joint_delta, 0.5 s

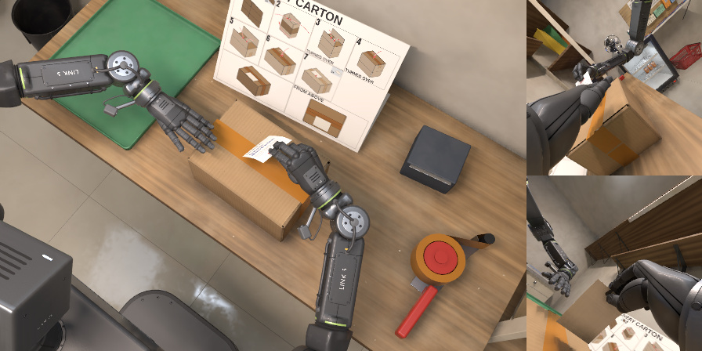R joints 35 29 -30 87 -43 51 96, 547 -44 226, 20 90 -39, 6 39 92, 0, tips 12 37 103, 19 44 105, 5 44 104, -9 36 47, -19 35 42. L joints 79 59 -96 93 -32 53 95, 484 158 130, -2 -41 -91, 0 91 -41, 25, tips 46 -88 62, 22 -121 81, 3 -128 86, -15 -121 82, -33 -101 75. Torso joints 707. Base. Camera 192 -275 1182, 29 21 -93, 59 -81 0

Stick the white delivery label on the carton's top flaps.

R483486458498505578492500t501519491i497484492m498486491r500500500l500500500 L500501500501500499499499t499500500i500499499m500500500r500500500l500498497 B500500500
